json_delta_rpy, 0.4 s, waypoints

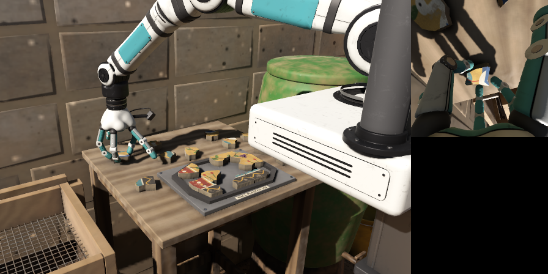R 699 251 23, 0 0 -100, -25 97 0, 49, tips 0 -32 146, 113 -37 129, 19 26 147, -19 26 147, -112 -36 129. Base. Camera -282 618 488, 76 -53 -37, -57 -82 1

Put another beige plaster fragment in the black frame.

{"arm": {"position": {"x": 0.0, "y": -0.1, "z": 0.2}, "grip": 0.13, "thumb": {"thumb_x": 0.0, "thumb_y": 10.8, "thumb_z": 0.3}, "index": {"index_x": -0.3, "index_y": 0.0, "index_z": 0.5}, "middle": {"middle_x": -7.1, "middle_y": -9.5, "middle_z": 0.3}, "ring": {"ring_x": 7.2, "ring_y": -9.5, "ring_z": 0.3}, "little": {"little_x": 0.3, "little_y": 0.1, "little_z": 0.3}}}
